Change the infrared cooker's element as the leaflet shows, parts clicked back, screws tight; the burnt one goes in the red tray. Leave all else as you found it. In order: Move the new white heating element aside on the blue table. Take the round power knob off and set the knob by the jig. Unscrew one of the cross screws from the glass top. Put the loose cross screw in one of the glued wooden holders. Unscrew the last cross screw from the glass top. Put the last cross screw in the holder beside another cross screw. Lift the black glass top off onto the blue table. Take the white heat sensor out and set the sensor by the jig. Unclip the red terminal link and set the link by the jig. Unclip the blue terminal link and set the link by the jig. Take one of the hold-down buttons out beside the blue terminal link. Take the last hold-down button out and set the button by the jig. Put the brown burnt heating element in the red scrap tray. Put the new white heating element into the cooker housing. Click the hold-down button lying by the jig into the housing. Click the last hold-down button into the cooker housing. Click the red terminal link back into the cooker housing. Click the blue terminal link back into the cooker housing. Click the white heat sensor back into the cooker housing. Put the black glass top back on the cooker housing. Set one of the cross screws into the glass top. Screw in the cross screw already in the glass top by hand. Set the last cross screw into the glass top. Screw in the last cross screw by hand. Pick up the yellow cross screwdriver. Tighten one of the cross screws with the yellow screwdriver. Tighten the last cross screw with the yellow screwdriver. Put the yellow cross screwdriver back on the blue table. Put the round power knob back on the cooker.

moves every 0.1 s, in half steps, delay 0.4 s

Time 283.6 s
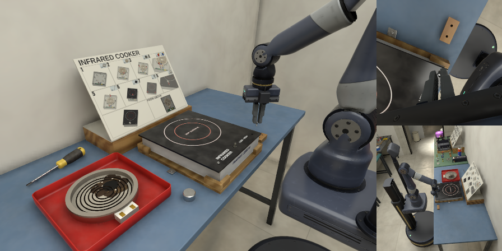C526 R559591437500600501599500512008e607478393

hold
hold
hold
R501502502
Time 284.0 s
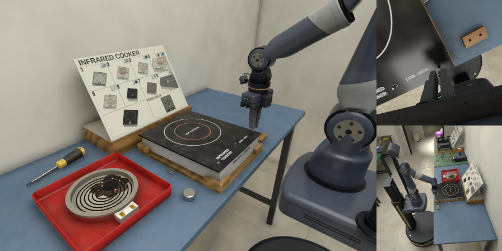C526 R555593432500600500576500564008e606478394

R500506504
R500510504
R499510503
R499508503
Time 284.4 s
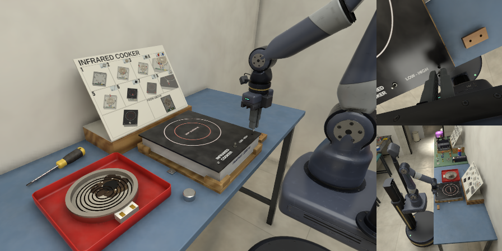C526 R556593432500600501576500565008e607478394

R501508502
R501510502
R500510500
R500510500
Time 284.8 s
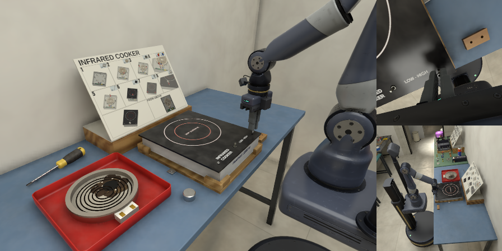C526 R555595432500600500576500565008e605479395

R502508499
R503510501
R503510501
hold
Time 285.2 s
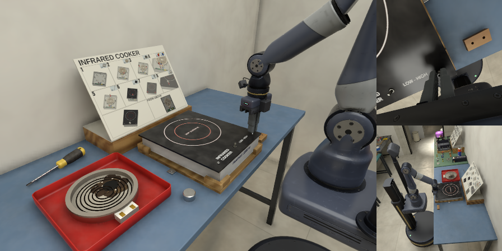C526 R555597432500600501576500565008e603479396

R501502502
hold
hold
R501500502500550500500
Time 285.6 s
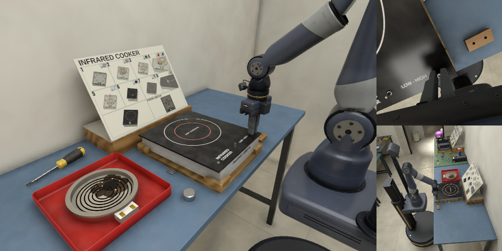C526 R555599432500600500576500565008e602479397

R503500501499600498500
R503500501499618498500
R503500501500618500500
R503500501500618500500
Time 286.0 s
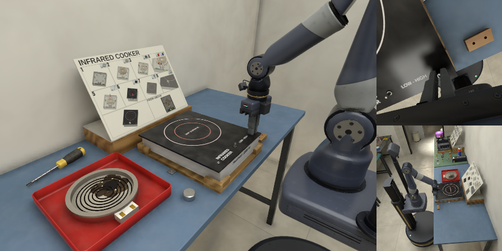C526 R555599432500600500579500561008e602479397

R502500499499618498500
R502500499499618498500
R502500499499618498500
R502500499499616498500
